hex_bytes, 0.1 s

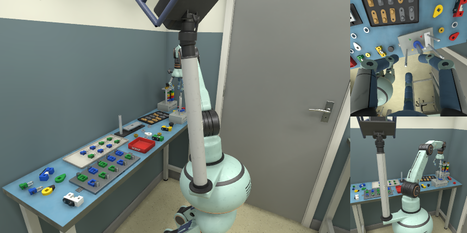R 28 344 1443, -1 100 0, 95 0 30, 50, tips 0 -33 146, 28 16 147, -28 17 147. Base. Camera 597, 1 36 93, 100 -3 0

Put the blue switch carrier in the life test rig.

75E6B783B8047F6737A6E800800800800800800800800800800800800
